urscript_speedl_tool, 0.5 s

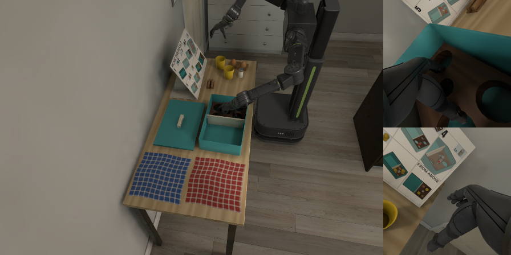R 109 1040 1658, 0 100 0, -98 0 20, 81, tips 13 -10 103, 18 89 104, 3 90 105, -11 90 102, -24 88 86. L 133 1204 1085, 2 100 2, 90 -1 -45, 81, tips 13 9 104, 20 -90 104, 5 -87 106, -8 -34 53, -18 -33 47. Base. Camera 1229, -6 77 63, 100 7 0

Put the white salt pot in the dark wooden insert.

speedl(in_tool([0.000, 0.000, 0.000, 0.00, 0.00, 0.00]), a=5) # right
rq_move(0) # right
set_thumb([0.000, 0.000, 0.000]) # right
set_index([0.000, 0.000, 0.000]) # right
set_middle([0.000, 0.000, 0.000]) # right
set_ring([0.000, 0.000, 0.000]) # right
set_little([0.000, 0.000, 0.000]) # right
speedl(in_tool([0.003, 0.002, -0.070, 0.00, 0.00, 0.00]), a=5) # left
rq_move(0) # left
set_thumb([-0.001, -0.002, 0.000]) # left
set_index([0.000, 0.002, 0.000]) # left
set_middle([0.000, 0.000, 0.000]) # left
set_ring([0.000, 0.000, 0.002]) # left
set_little([0.000, 0.000, 0.004]) # left
set_base([0.000, 0.000, 0.000])
